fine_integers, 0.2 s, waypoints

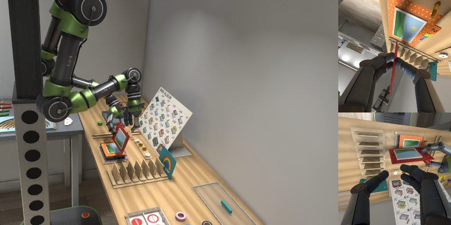R 300 -173 1036, 1 25 -97, -15 96 24, 25, tips 0 -22 146, 12 20 147, -12 20 147. L 271 -23 931, -21 -78 -59, 93 2 -36, 0, tips 0 7 145, 12 -7 146, -12 -7 147. Base. Camera -90 -1306 1629, 42 82 -39, 91 -40 12
30006,-17343,103617,-2320,30752,3882,2493,0,-2159,14555,1151,2039,14672,-1152,2050,14661,27115,-2271,93135,15871,19443,-11628,0,0,729,14504,1151,-700,14639,-1151,-685,14677,0,0,0

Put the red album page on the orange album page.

30047,-17362,103603,-2319,30763,3894,2513,0,-2165,14551,1151,2052,14667,-1152,2080,14657,26849,-1288,92785,15127,20830,-13775,0,0,-264,14072,1152,87,14318,-1151,185,14315,-2,-1,2
